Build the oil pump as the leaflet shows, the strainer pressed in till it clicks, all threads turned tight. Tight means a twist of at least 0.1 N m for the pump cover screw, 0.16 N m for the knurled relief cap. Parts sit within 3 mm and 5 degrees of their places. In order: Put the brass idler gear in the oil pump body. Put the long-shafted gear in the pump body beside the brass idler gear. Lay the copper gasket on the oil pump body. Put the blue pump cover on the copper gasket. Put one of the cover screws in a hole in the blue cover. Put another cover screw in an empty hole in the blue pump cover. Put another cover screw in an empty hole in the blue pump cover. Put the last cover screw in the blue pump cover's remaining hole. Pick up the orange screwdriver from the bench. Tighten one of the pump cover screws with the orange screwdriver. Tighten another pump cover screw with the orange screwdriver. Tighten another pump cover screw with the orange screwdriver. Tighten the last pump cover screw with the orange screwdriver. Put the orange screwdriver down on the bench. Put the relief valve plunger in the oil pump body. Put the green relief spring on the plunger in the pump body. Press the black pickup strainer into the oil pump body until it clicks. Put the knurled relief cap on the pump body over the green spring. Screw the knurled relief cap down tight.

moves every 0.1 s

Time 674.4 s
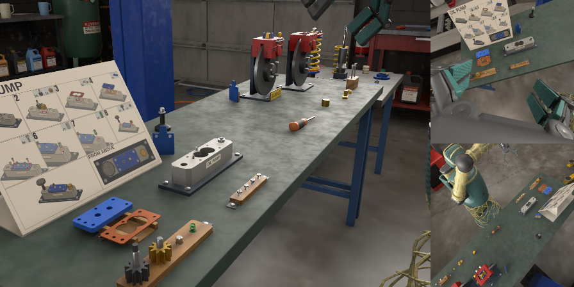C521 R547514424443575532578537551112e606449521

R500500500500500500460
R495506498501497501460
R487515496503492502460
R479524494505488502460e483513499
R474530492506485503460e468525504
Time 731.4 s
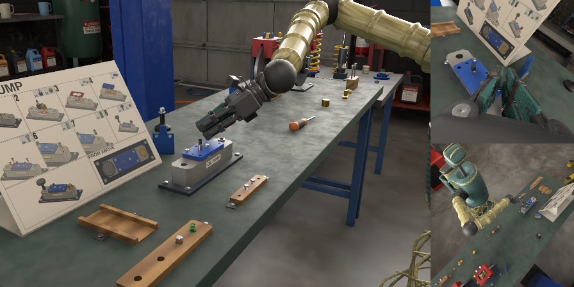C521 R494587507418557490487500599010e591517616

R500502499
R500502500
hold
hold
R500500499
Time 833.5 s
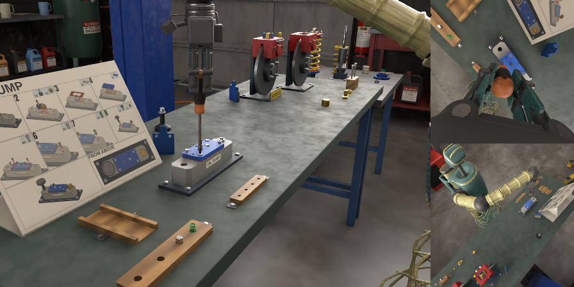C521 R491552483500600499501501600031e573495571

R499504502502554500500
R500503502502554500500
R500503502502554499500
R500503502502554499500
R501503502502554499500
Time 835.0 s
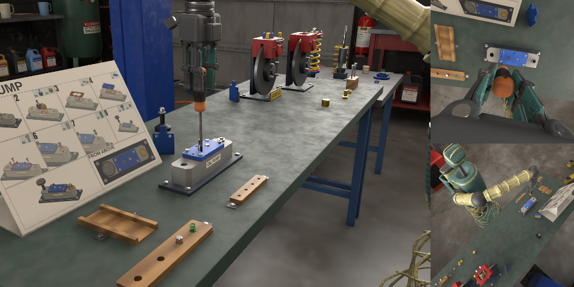C521 R491551484499600500562500578031e577486568

R500500498501447500500
R500501499500447499500
R501501499500447499500
R501500498500447500500
R501500498500447500500
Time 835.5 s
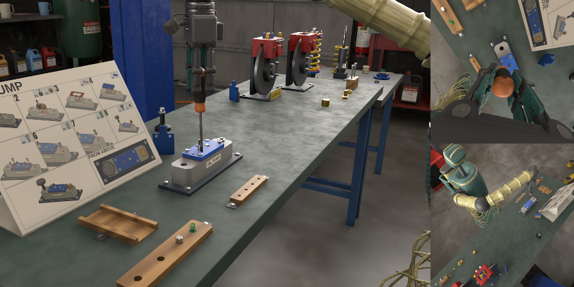C521 R491551483499600501460499592031e573496571

R501500499500447500500
R501500500500447500500
R501500499500446500500
R501500499501447500500
R501501499501447500500
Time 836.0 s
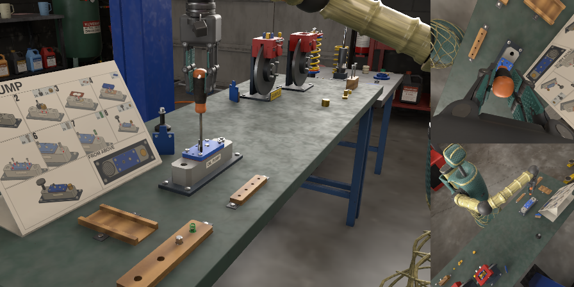C521 R491551483499600501401499517031e569504574

R501500500500447500500
R501500500500447499500e494517502
R501500500501447499500
R501500500501447500500
R501499500500446500500
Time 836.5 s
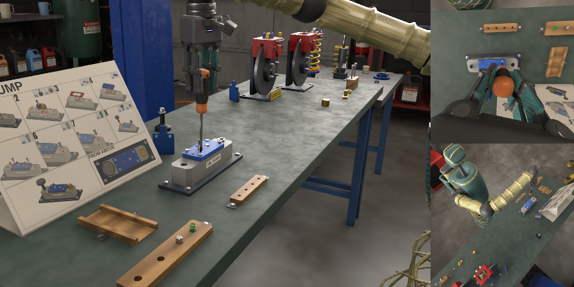C521 R492551483499600501432500427031e567512575

R501499501500447500500
R500501501500447500500
R500500500500447500500
R500500500500450500500
R501500500501469500500
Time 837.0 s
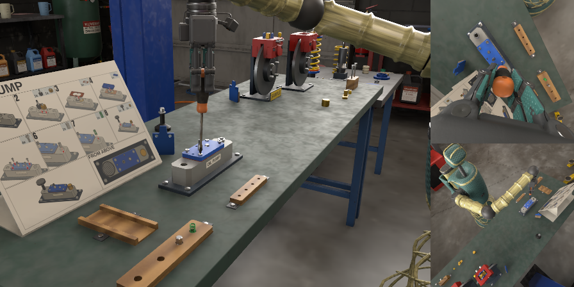C521 R492551483499600500512500401031e565518576

R501500500501489500500
hold
hold
R498500500
R498500499
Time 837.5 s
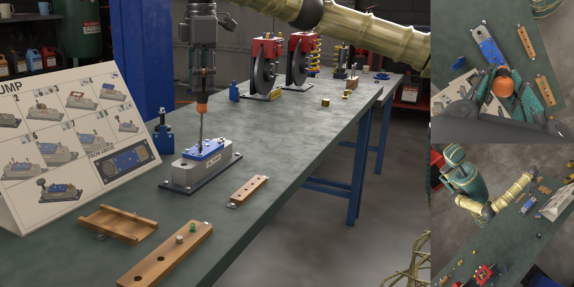C521 R492551483499600501522501402031e565518575

R499502499
R500504500
R500504500e498508501
R500503500500503500500e500501501
R499503500500521500500e506482500
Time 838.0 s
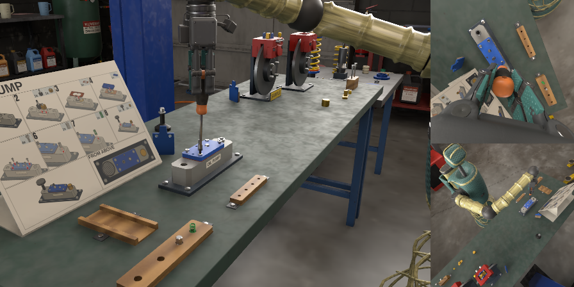C521 R492552483499600500520500402031e565519575

R499503500500541500500
R499503499501551500500
R499503499501552500500
R499503499501545501500
R500503500501536501500
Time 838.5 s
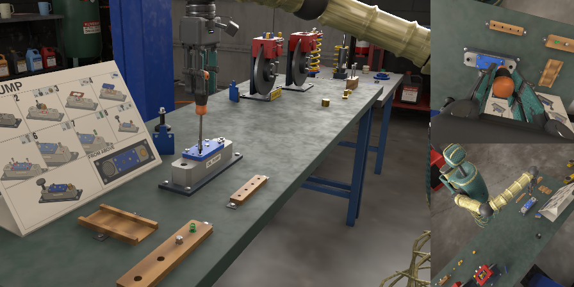C521 R491552483499600500437499423031e568510575

R499503500501531500500
R499503500501529500500
R499503500501529500500
R499503500501530500500
R499503500501530500500
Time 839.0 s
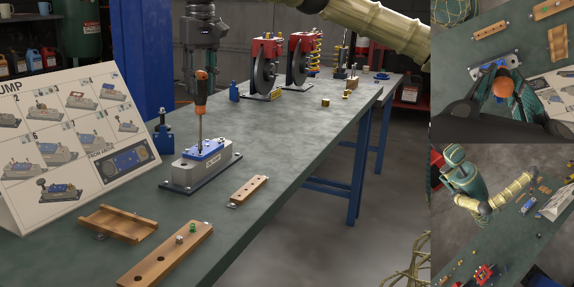C521 R491552482500600500408499462031e569506574

R499503500501530500500
R499503500501529500500
R499503500501529500500
R500503500501530500500
R500503500501530501500
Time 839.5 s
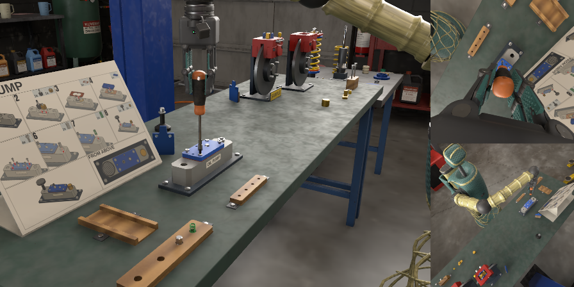C521 R491552482500600500402500521031e571501572

R499502500501529500500
R499502501501529500500
R499502501501530500500
R500502501501530501500
R499502500501529501500
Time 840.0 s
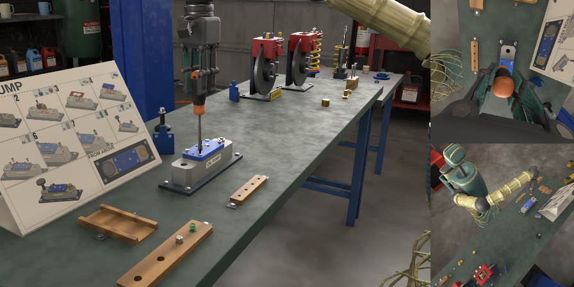C521 R491552482500600499427500569031e572496571

R499502501501529500500
R499502501501530500500
R500502501501530501500
R500502500501529501500
R500502500502530501500
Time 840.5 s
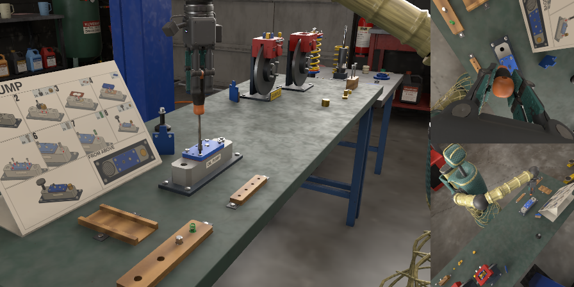C521 R490552483500600499468501595031e575491569

R499502501502537500500e503491494
R499502501501545500500
R499502502501550500500
R500501501501552501500
R501501500502552500500
